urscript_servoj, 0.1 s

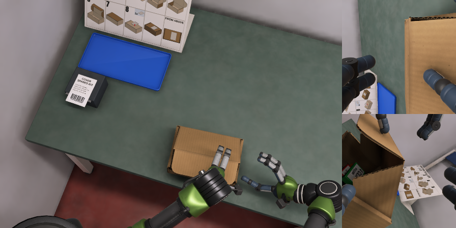R joints 28 -1 75 52 -103 -85, 441 -160 1010, 37 93 7, 41 -23 88, 104, tips 0 -61 146, 12 60 147, -12 59 147. L joints -46 -6 115 -6 -101 33, 434 -44 1064, 75 -15 -65, -63 13 -76, 56, tips 0 38 145, 12 -36 146, -12 -35 147. Torso joints 823. Base. Camera 127 52 2218, 35 7 -94, 19 -98 0
servoj([0.4837, -0.0223, 1.3088, 0.9060, -1.7981, -1.4891]) # right
rq_move(45) # right
set_thumb([0.000, -0.061, 0.146]) # right
set_index([0.012, 0.060, 0.147]) # right
set_middle([-0.012, 0.059, 0.147]) # right
servoj([-0.8016, -0.1122, 2.0108, -0.0972, -1.7560, 0.5731]) # left
rq_move(141) # left
set_thumb([0.000, 0.038, 0.145]) # left
set_index([0.012, -0.036, 0.146]) # left
set_middle([-0.012, -0.035, 0.147]) # left
set_torso([0.823])
set_base([0.000, 0.000, 0.0000])

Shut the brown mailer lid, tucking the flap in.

servoj([0.3769, 0.1158, 1.2995, 0.7861, -1.5758, -1.7901]) # right
rq_move(44) # right
set_index([0.012, 0.061, 0.147]) # right
set_middle([-0.012, 0.060, 0.147]) # right
servoj([-0.8011, -0.1129, 2.0093, -0.0984, -1.7504, 0.5723]) # left
rq_move(142) # left
set_middle([-0.012, -0.036, 0.147]) # left
